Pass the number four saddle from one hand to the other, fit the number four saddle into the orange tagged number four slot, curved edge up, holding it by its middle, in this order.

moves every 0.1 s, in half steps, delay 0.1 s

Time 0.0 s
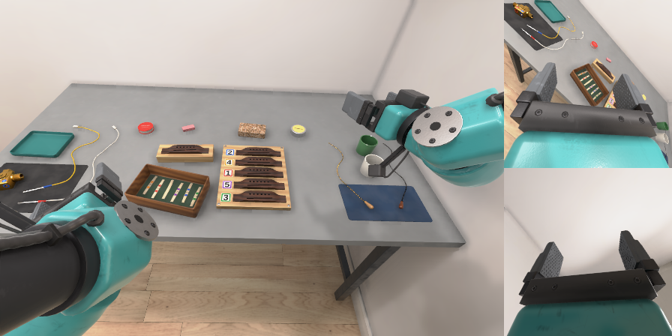C547 R563563356466516593406485469094 L437579307457528586579466551094

hold
R497500501501498498500 L500500500491504516500
R492500502502496494500 L500500500480512540500
R484500506503494488500 L500500500468520561500
R474500509505490482500 L500500500460526577500
R468502512506484477500 L500500500456528586500
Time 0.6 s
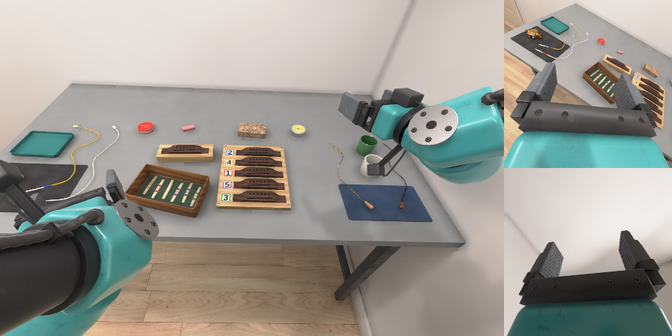C547 R559563357463517591407494464094 L437579307457528586590514541094

R463502511508482474500 L500500500457530587500
R460502512508482471500 L500500500454530588500
R460502512508482471500 L498500499456528586500
R462502513509482472500 L500500500456528586500
R462502510512480472500 L500500500456528589500
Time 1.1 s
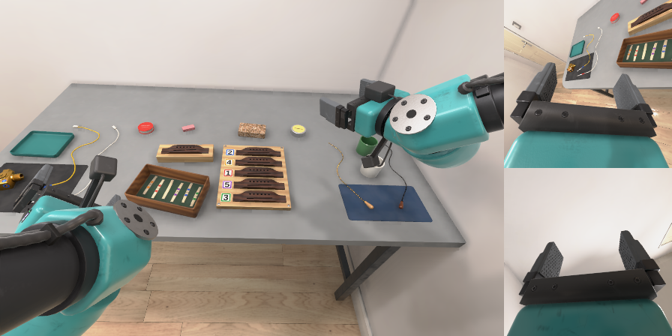C547 R550564360454521586415518450094 L436579307457528586557582502094

R464500510511480474500 L500500500456528589500
R464502510511482474500 L500500500454528588500
R464504510511482474500 L500500500456528586500
R464504507512480472500 L500500500456528586500
R466502508512482472500 L501502503457528580500
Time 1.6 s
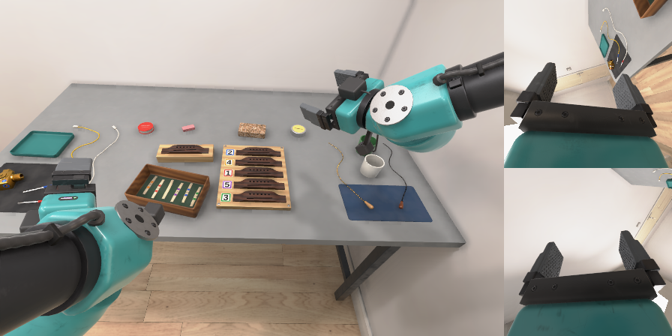C547 R540564363444525579434544440094 L437579307456528586474587459094

R466504508514480473500 L500502514472520551500
R464504507514480473500 L501506527486514520500
R468504505514480473500 L504510551490516508500
R467502506515480474500 L503514573489522509500
R469504506515480474500 L506520584485526511500
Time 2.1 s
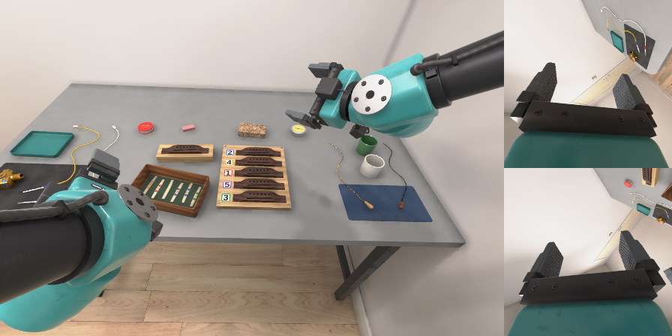C547 R530565365437531572461567437094 L437580316463531588439563452094

R468504505515478474500 L505524588482528512500
R469506506514480476500 L505526588481528514500
R469506506515480474500 L504526583481530516500
R471504504517478475500 L503528577481530516500
R472504502517478475500 L503532570481528516500
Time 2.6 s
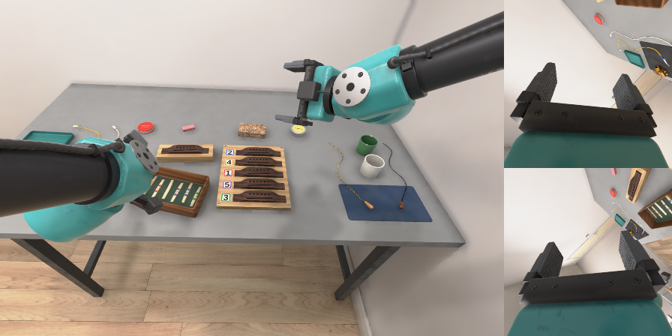C547 R521567366432537564492582444094 L438587339482542589419545462094

R471506504517478475500 L506536555479526512500
R472508502516480477500 L511538530475522505500
R479514495509480477500 L520540499471516497500
R486522488500480476500 L529544476470514491460
R495534475489482478500 L532542464466514489460
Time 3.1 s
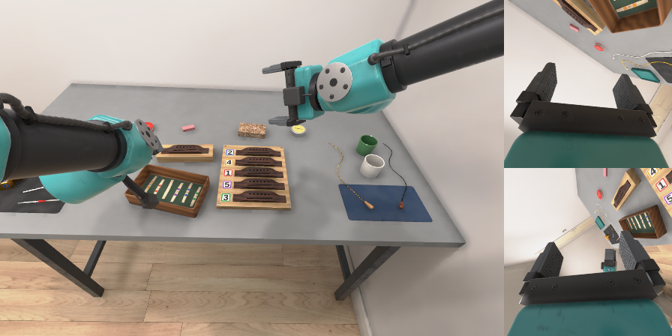C547 R515570366430546554522587455094 L442598347498562579410534471094

R506544463479486478500 L528540459466514489460
R512546457474488477500 L527538460468514490460
R513542456474486477500 L521534469468516493460
R516538455474486477500 L507532493473520501500
R514534461479484478500 L493530517477526509500
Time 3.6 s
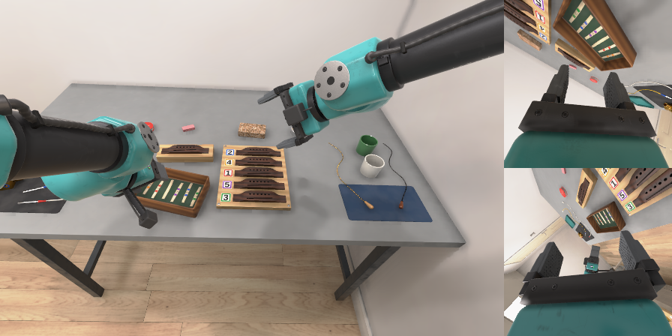C547 R517582354437571530548567443094 L449609338514583554408531476050

R505522479492480480500 L484532530479528512500
R493510495506474485500 L480530530480528515500
R487504505515470486500 L476530527478528514500
R484500509516470487500 L475528526478528514500
R482500512518470488500 L471528524479526517500
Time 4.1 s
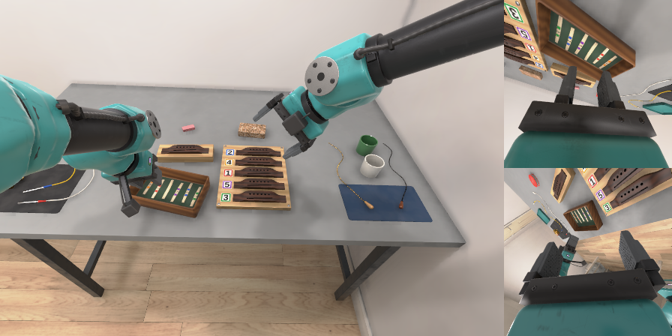C547 R516585352443579520568560458094 L444617345515593534402517495037

R483500510518470488500 L471526521479526517500
R483500510518470488500 L469526517477524516500
R483500510516470487500 L468524515475524515500
R485500511516470487500 L469522510477522513500
R486500510517470490500 L473518508479518512500
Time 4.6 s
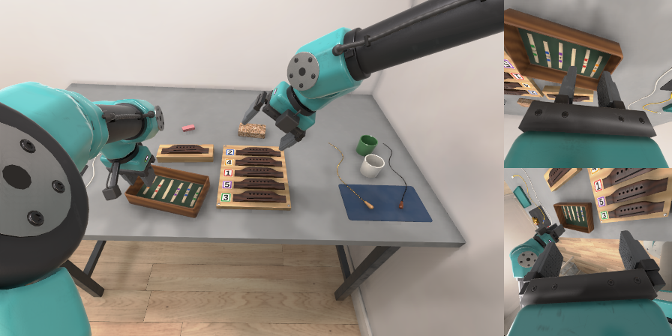C547 R512585355447583517583555490094 L435624350506599510402504517037

R486502510517470490500 L479512505486512510500
R486502510516470487500 L488508504491508506500
R487500508515474489500
R489500509513476492500 L499502502499500502500
R493500507509482494500
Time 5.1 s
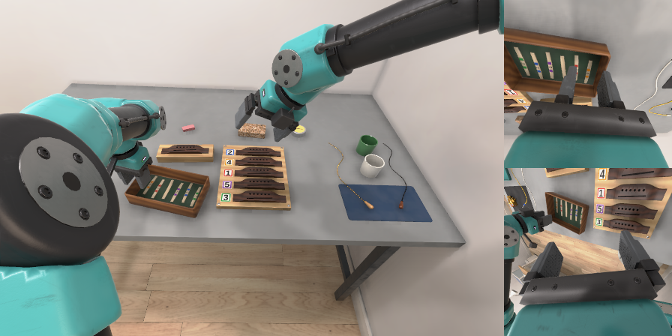C547 R508585358451586515586545524094 L431626351500600500403500525037

R495500504506490495500
hold
R500500500
hold
hold
L497508501500500500478
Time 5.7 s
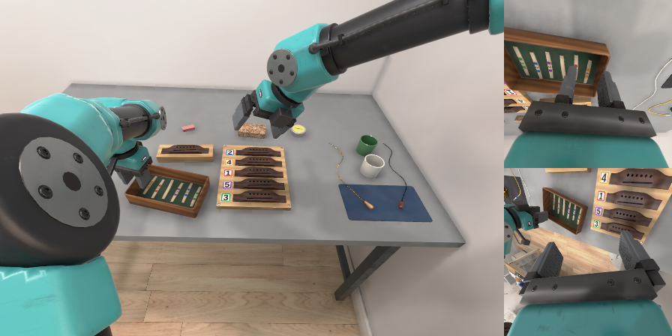C547 R507585359453587516586542529094 L431626351500600500403500525037

L497516501500498500500
L496520502500496500500
L496520502
L497522501500498500500
L499524502
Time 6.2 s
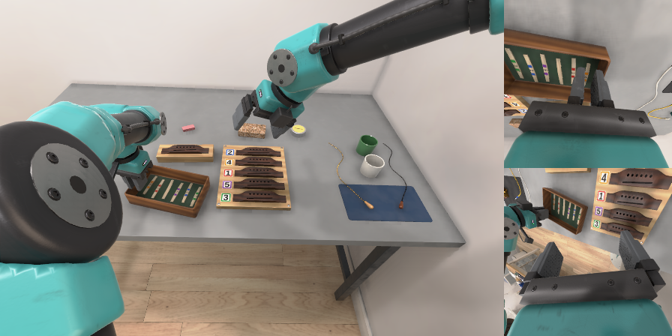C547 R507585359453587516586542528094 L431631352500600500403500523015

L499534502500498500500
L499540502
L500540500
L500534500
L500524500
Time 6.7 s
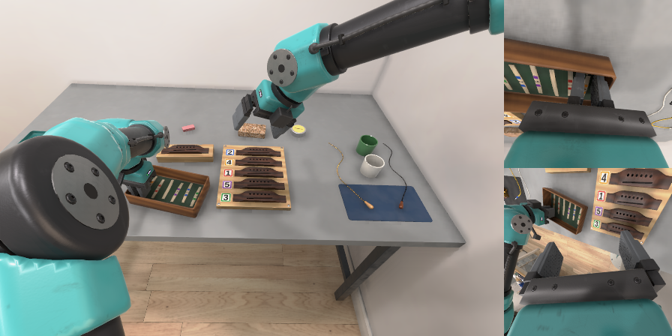C547 R507585359453587516586542528094 L430641352500600500402500522015

L500518500
L500510500
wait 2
L501502498500500500486
hold
L500502500
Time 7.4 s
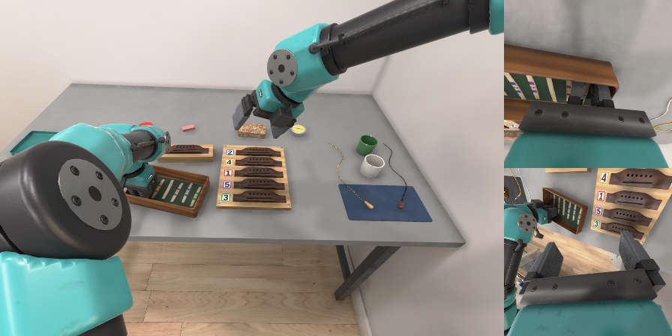C547 R507585359453587516586542528094 L431643352500600500402500522010

hold
hold
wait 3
L500494500
L500482500
L500464500
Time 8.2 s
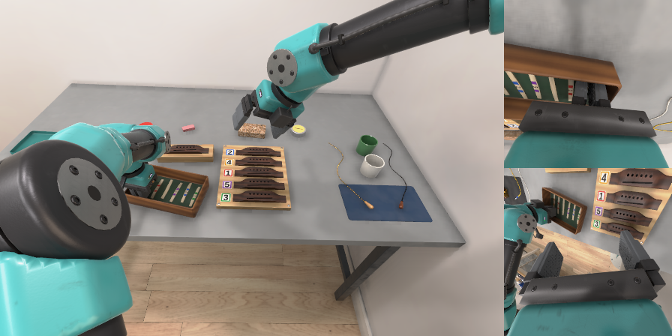C547 R507585359453587516586542528094 L430642352500600500402500522007

L500452500
L500446500
L500448500
L500460500
L500474500
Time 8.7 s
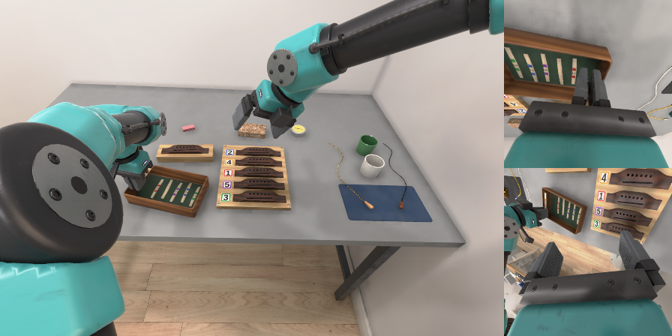C547 R507585359453587516586542528094 L431629352500600500402500522007

L500488500
hold
hold
hold
L502500501499496497500
L504496501499492494500
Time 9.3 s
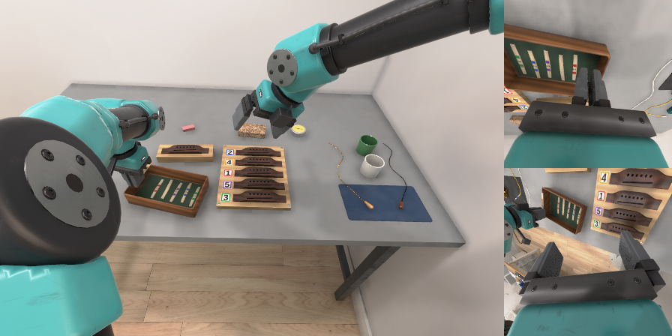C547 R507585359453587516586542528094 L431627352500600500402500522007

L512492501498484492500
L515490503499478487500
L518488502497472483500
L521488502496468481500
L522486503496468481500
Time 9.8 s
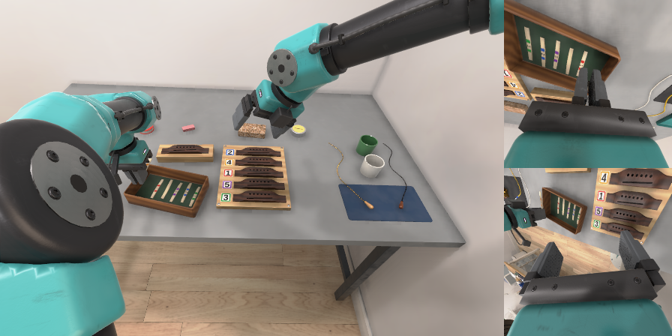C547 R507585359453587516586542528094 L434625352512599499401512502007

L519486504498468482500
L519486504499468480500
L521486502498468479500
L521486505495468479500
L521486505494468481500
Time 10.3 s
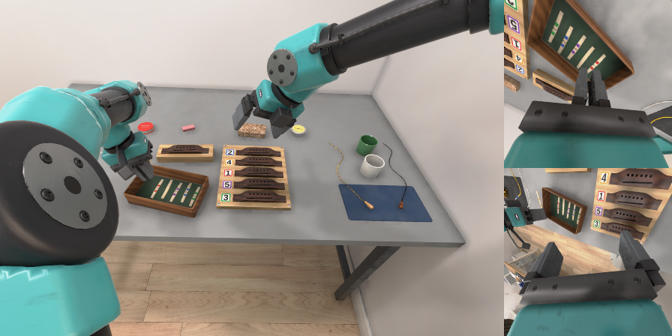C547 R507585359453587516586542528094 L440621353530595503409529471007

L521488502492468480500
L519486504492470480500
L521488505492470480500
L521488505492470480500
L519488504492468480500
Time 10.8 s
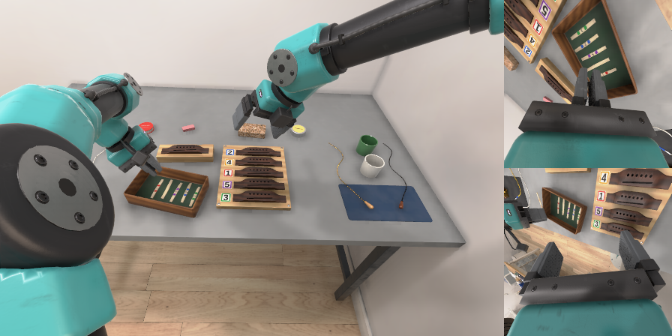C547 R507585359453587516586542528094 L446617354547588508431542441007

L519486504491468482500
L519486504489470480500
L518488505490470479500
L518490505489472478500
L518490502488472479500
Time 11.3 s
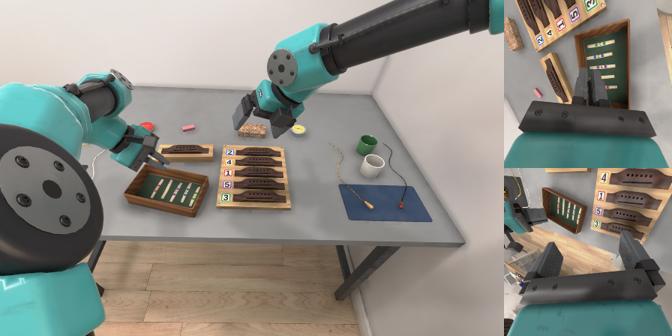C547 R507585359453587516586542528094 L451614355558580515457546422007

L519490504488472479500
L519488504488472479500
L519490504486472478500
L518490505486472478500
L518490505487472477500
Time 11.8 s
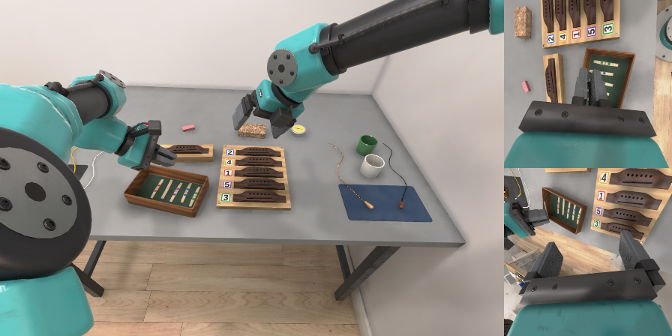C547 R507585359453587516586542528094 L457611356568570522489540409007

L518490505487472477500
L517492504486474478500
L517492504486476478500
L517492504484476477500
L517492504484476477500
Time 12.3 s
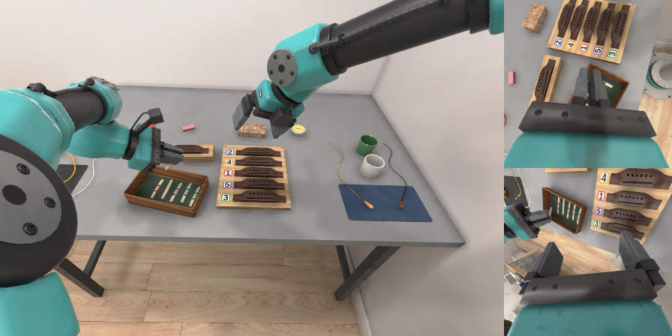C547 R507585359453587516586542528094 L462608358575558532520526405007

L517492504484476477500
L517492504485476475500
L517494504484476474500
L517492504483476476500
L518492505484476477500
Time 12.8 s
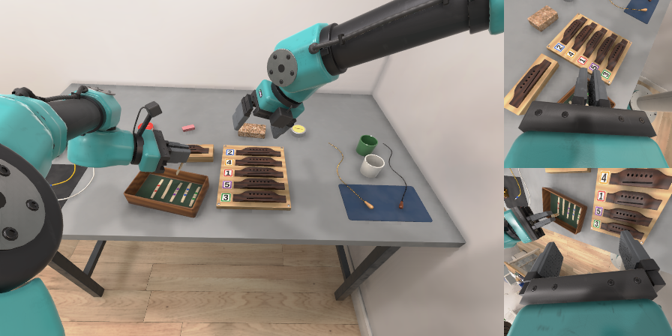C547 R507585359453587516586542528094 L467606359579545542547501412007

L518492505485476475500
L517494504484478474500
L515496503484480474500
L517496504483478471500
L515494506485480473500
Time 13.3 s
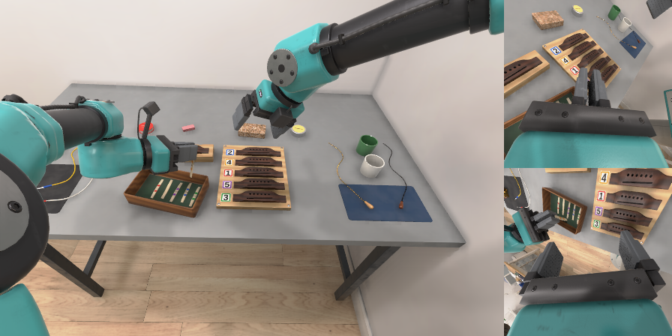C547 R507585359453587516586542528094 L471605360578534552561477424007

L517496504484480474500
R499500502500498500460 L515496503484480474500
R497502501501496498460 L515496503483480471500
R494504498503492495460 L514498505483480471500
R491506496507484493460 L514496505485480473500
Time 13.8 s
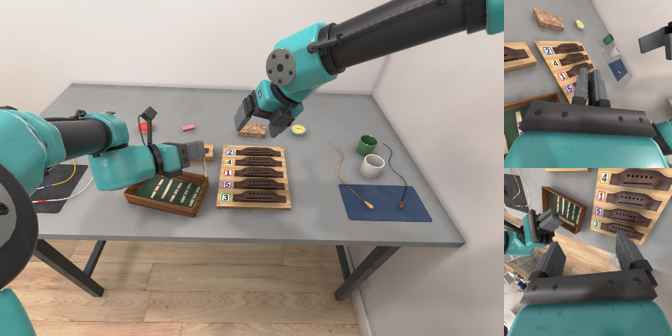C547 R507585359454587515586540532075 L476603362574522564564447444007

R488510497510476490465 L514496505485480473500
R483512496512472489500 L514498505485482473500
R481512496513470487500 L517498504484482470500
R481512496515468486500 L515498503485484468500
R481512496515468486500 L514498505487484469500
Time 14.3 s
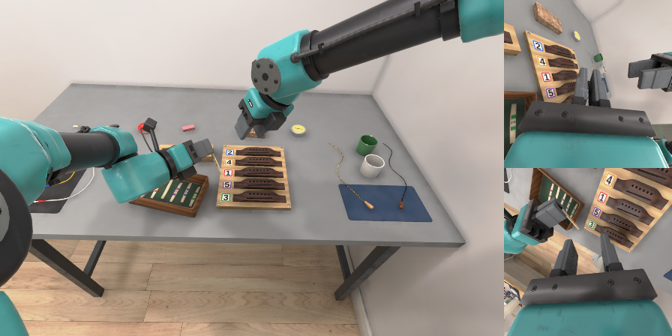C547 R502588358460591514577525558040 L480603363567513573554423465007

R481514496512468486500 L514500505486482471500
R481512496512468486500 L514500505486482471500
R483510496513470487500 L512500503486484474500
R486510495511474488500 L511500502489488478500
R489508498507482493500 L509498501492492483500
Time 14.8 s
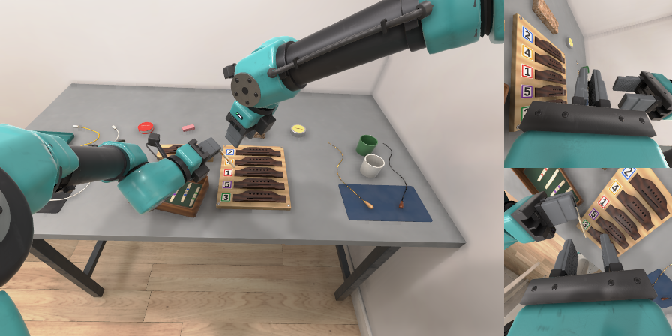C547 R498591357467593514561510579040 L483603364558507581537409482007

R493506500505490496500 L504500501495494489500
R497502501502494497500 L502500501497496493500
hold
hold
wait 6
R496512499501500503476
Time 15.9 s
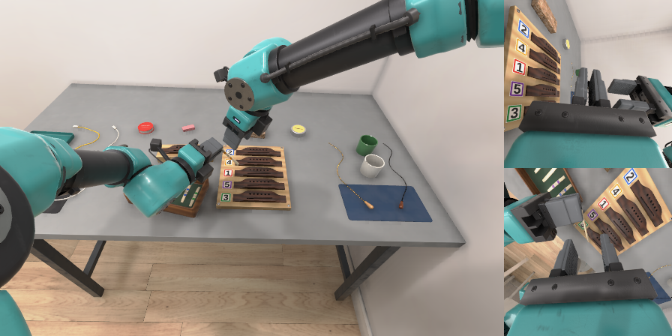C547 R496592357469594514555506583040 L484603364555506583531406486007

R491524499
R487536498
R487540498501502503500
R487540501
R488534504502500501500
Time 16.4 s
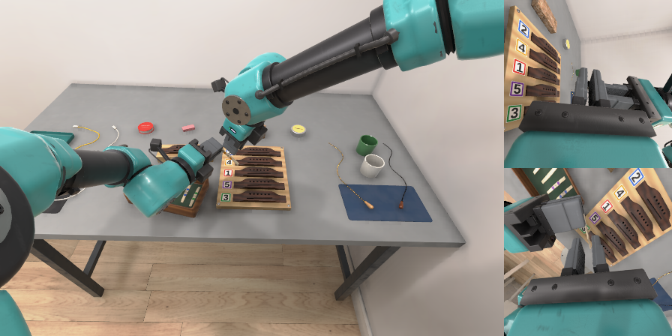C547 R494601356467593515555507583016 L484603364555506583531406486007

R489528505
R493518503
hold
R500502500
hold
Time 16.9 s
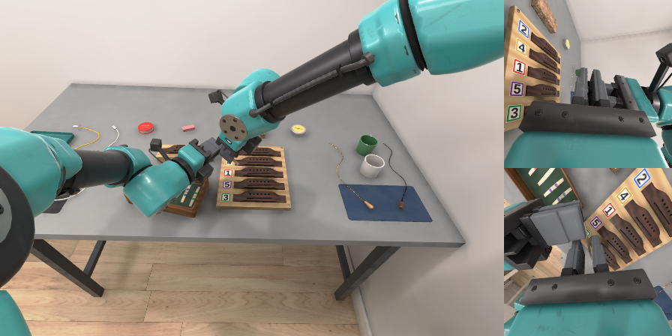C547 R492606357467593515555506583016 L484603364555506583531406486007

hold
hold
R500500500500500500484
hold
hold
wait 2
